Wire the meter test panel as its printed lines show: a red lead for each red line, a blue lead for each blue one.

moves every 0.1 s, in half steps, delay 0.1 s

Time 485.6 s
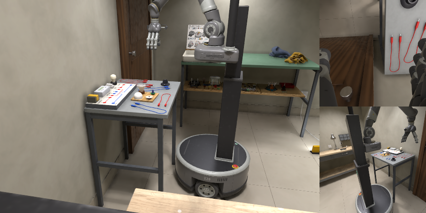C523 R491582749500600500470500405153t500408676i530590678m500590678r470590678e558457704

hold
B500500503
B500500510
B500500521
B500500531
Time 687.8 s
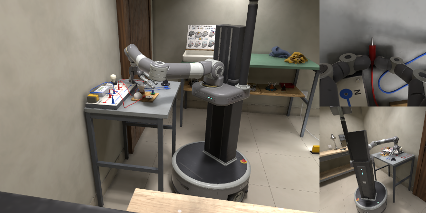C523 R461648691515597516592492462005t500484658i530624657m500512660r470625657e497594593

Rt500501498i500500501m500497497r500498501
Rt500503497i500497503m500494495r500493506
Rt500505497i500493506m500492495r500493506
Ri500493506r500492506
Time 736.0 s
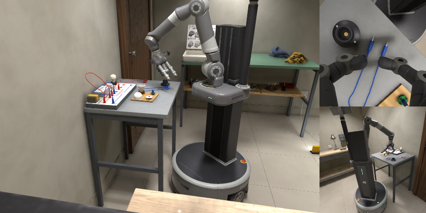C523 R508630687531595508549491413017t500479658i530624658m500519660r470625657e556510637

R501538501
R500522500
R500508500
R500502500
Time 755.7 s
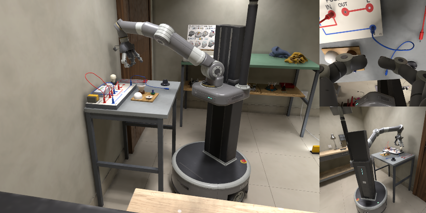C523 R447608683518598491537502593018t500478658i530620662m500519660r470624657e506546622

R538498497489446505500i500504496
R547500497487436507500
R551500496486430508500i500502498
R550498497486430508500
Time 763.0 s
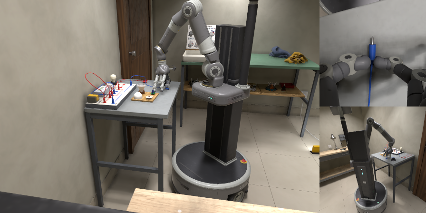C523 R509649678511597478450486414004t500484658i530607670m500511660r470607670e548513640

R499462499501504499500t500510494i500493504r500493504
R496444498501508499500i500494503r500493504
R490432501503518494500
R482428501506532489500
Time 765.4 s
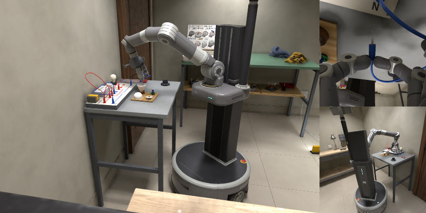C523 R468633681533594500506498600004t500484658i530595676m500511660r470596676e511544610

R489536500510522499500e476544484
R494522500506510500500
R499510501
hold
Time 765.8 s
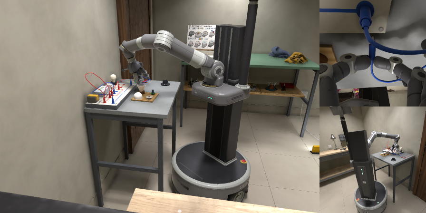C523 R466640681534594502520491597004t500484658i530595676m500511660r470596676e505554607

hold
hold
R497498500
R493498501
R487498504
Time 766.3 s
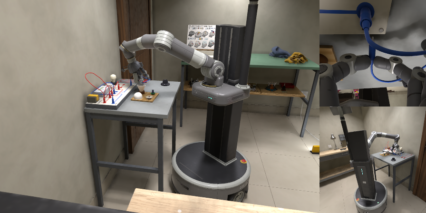C523 R465640681534594502520491598004t500484658i530595676m500511660r470596676e505554607

R484498504
R483490502499500501500
R482482501
R477480502
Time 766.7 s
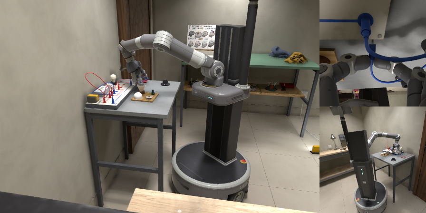C523 R462639682533594501520492598004t500484658i530595676m500511660r470596676e504554609

R474484502
R473488504
R473492504
R479496504
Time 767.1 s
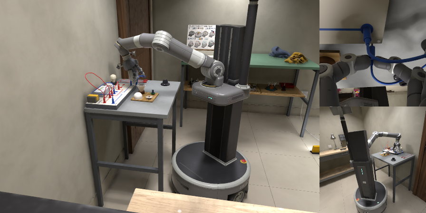C523 R456635683533594501520492598004t500484658i530595676m500511660r470596676e503555613

R483500502
R491500503
hold
hold
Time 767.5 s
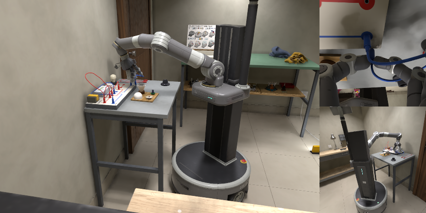C523 R453635683533594501520492598004t500484658i530595676m500511660r470596676e501556615

hold
hold
R501494499t500512493m500482489
R504490499t500514491m500478486
R504486499t500515491
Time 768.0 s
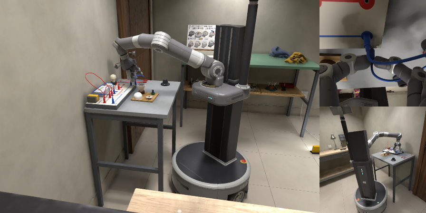C523 R453635683533594501520492598004t500484658i530595676m500511660r470596676e502556615

R503480500m500477485r500499500
R500466500
R499448501
R500428500
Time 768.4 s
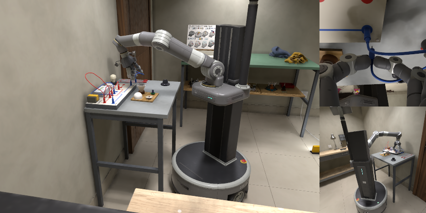C523 R453628683533594501520492598004t500484659i530595676m500511661r470595676e504552616

R501418501
R500418500e512476519
R499426499
R497444491499502499500
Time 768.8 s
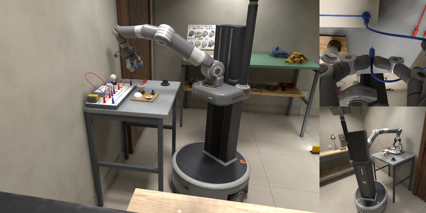C523 R453613683533595502520492598004t500484659i530595676m500511661r470595676e507547619

R496460482500508500500
R490478460501516504500
R480490441501524507500
R468500426501532510500
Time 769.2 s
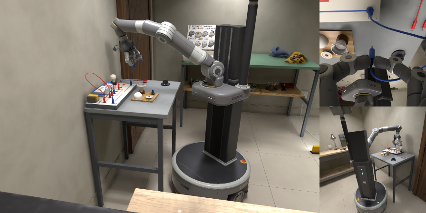C523 R452603678531595500527491596004t500484659i530595676m500511661r470595676e509543619

R454506417501540510500
R441518412500544511500
R431532419498544513500e473552465
R428548436497542508500
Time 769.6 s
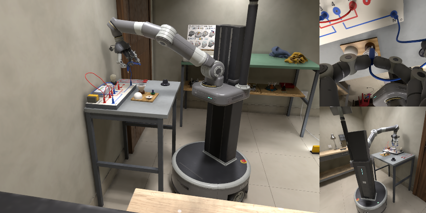C523 R442604660522597493554493584004t500484659i530595676m500511661r470595676e508548611

R431562450497538508500
R444572467496528507500
R460574478497518506500
R478566491498510504500
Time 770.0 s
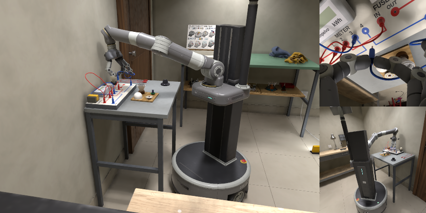C523 R427617648514598486575498566004t500484659i530595676m500511661r470595676e501562607

R492554497
R499534501
R500520503
R501510501
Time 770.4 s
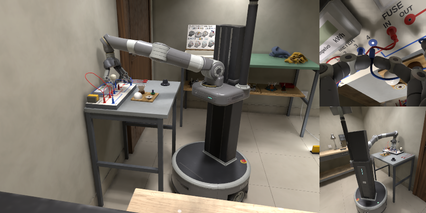C523 R424629647512598485578500562004t500484659i530595676m500511661r470595676e498570605

Re499508496
hold
hold
hold
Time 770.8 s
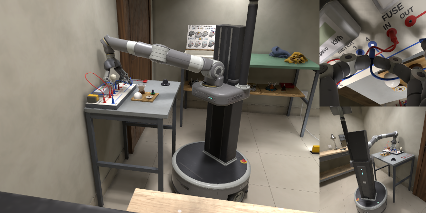C523 R424630647512598485578500563004t500484659i530595676m500511661r470595676e498571604

R500502500496502501500t500518488m500473481
R501506501493502501500t500520486m500470478
R503506503493500501500t500521485m500469477
R501506501493500501500
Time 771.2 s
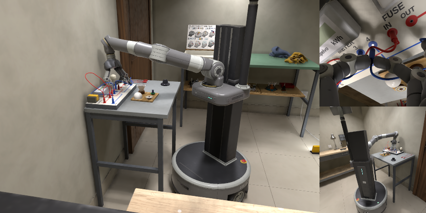C523 R424631647511598482579502562004t500484659i530595676m500511660r470595676e498571605

R500506500
R500508500497500500500
R500510500
R500510500
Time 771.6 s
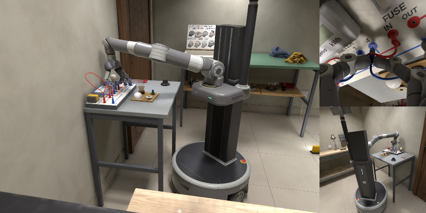C523 R424632647511597479579505562003t500484659i530595676m500511661r470595676e498571606

hold
hold
R500504500
hold
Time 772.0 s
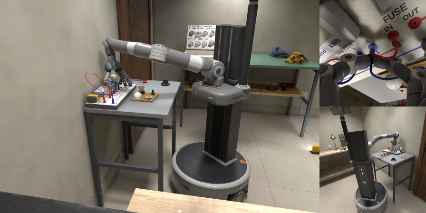C523 R424633647511597478579505562003t500484659i530595676m500511661r470595676e498571606

hold
R500510500501500499500
R499514501503500497500
R499518501504500496500
R499518501
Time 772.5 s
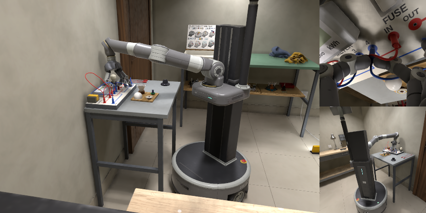C523 R424634647512597480579503562004t500484659i530595676m500511661r470595676e497572606

R499520501503500497500
R500524500503500494500
R501524499
R501522499
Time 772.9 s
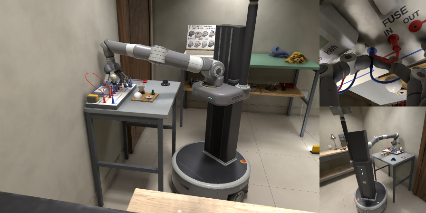C523 R424636647515597482579500562004t500484659i530595676m500511661r470595676e496574606

R500520500
hold
hold
hold
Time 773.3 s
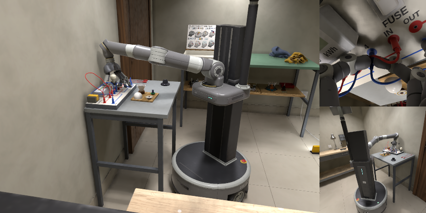C523 R424637647516597483579498562004t500484659i530595676m500511661r470595676e496575606

hold
hold
hold
R500510500497500503500t500520487i500502500m500470478r500501499
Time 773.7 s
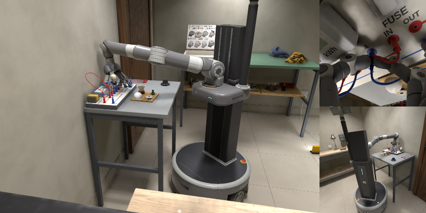C523 R424637647516597483579498562004t500485659i530594676m500511661r470595676e496575606

R499502501499500501500t500512492i500512494m500481487r500511494
R499502501497500500500t500500498i500517491m500499496r500520488
R500502500t500494499i500522487m500508499r500525484
R500496500499500501500t500493499i500519487m500509499r500521485
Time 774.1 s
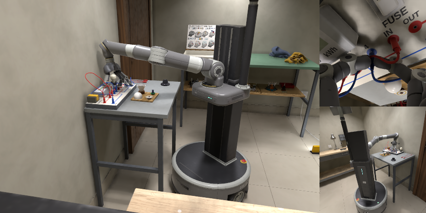C523 R424637647516597483578498562004t500485658i530608670m500512660r470609669e496575607

R500490497500500503500t500492501i500513490m500509501r500517486
R503488497501500504500t500493501m500504500r500511490
R503490497501500504500t500497501i500503497m500501500r500508493
R501494499t500500501m500499500r500504496
